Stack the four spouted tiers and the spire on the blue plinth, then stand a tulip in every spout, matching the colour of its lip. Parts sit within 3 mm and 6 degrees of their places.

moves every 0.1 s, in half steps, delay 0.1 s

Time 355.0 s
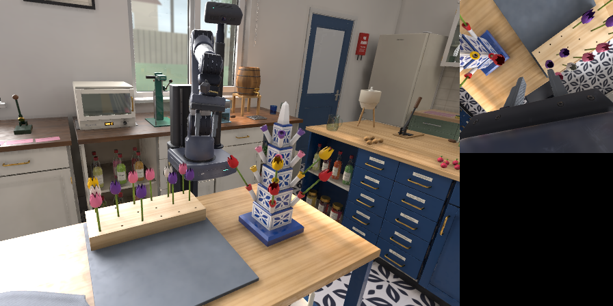C520 R479566467497597475403491478045e469489563

R388530461510488503500
R391528462510488503500
R391530462510490503500
R391532462511490502500
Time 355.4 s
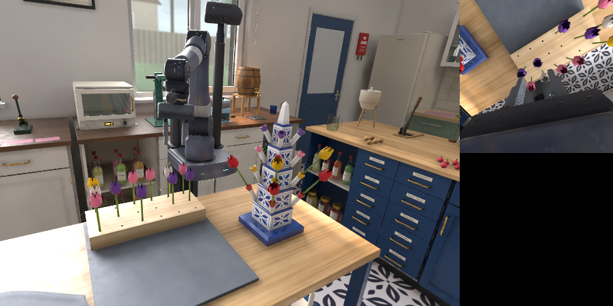C520 R455572458498598483405493469045e465490549

R388532461511488502500
R390532460508488501500
R390532460508490501500
R390532460508490501500
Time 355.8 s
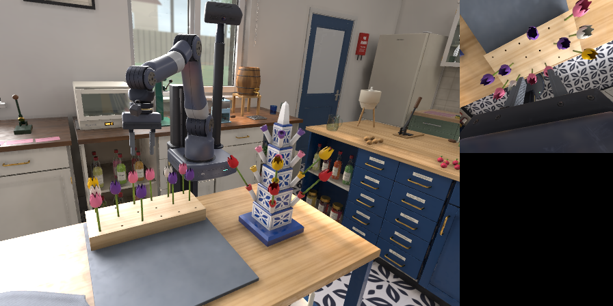C520 R431579450499600491408495461045e456496533

R391532462508488501500
R399532466508490501500
R410532470507492500500
R437530480504494499500
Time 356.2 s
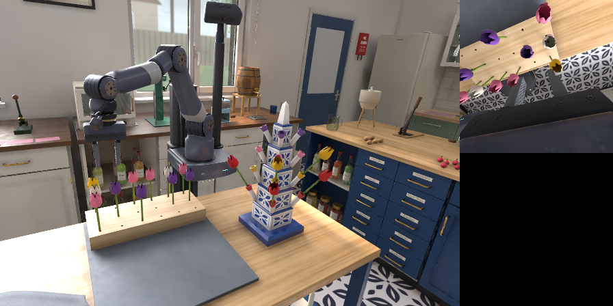C520 R407586442500600498412499453045e443508518

R464526489501496502500
R486514495
hold
R501498502500500500500
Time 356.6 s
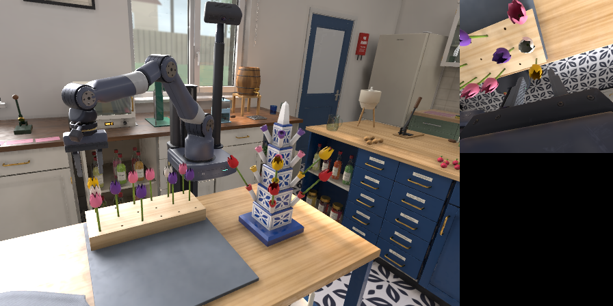C520 R398592438500600500413500450045e437515511

hold
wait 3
R504498502
R505498504
hold
